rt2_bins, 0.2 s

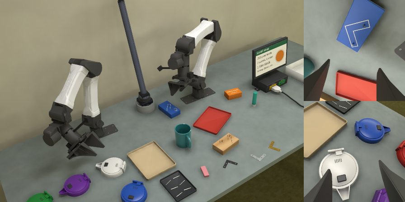R 299 -363 126, 67 41 -62, 69 -65 31, 75. L 115 129 126, 22 -15 -96, -39 89 -23, 75. Camera 1327 -578 1086, -74 34 -58, 47 88 -7

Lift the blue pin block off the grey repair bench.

0 128 128 128 128 128 128 0 106 106 116 142 131 104 0
